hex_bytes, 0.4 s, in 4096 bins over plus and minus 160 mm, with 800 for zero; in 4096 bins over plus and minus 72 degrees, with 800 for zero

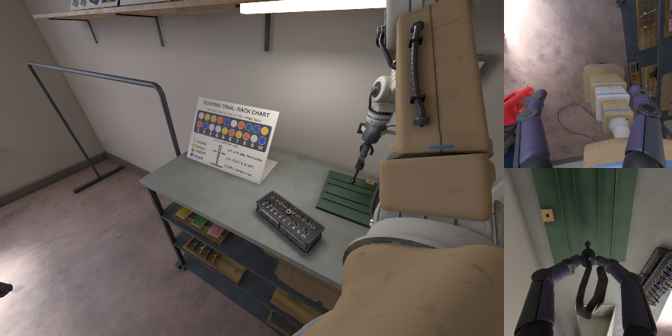R 368 357 517, 1 100 0, -57 1 -82, 18, tips 0 -17 146, 0 18 146. L -393 276 49, 0 100 0, 71 0 71, 126, tips 0 75 146, 0 -74 147. Base. Head -45 36. Camera 1334, 0 59 81, 100 0 0

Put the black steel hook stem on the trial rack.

7659147DE8057FF5E1F988008008008008008007FC8037FE800800800000800800800800800800800800800800800
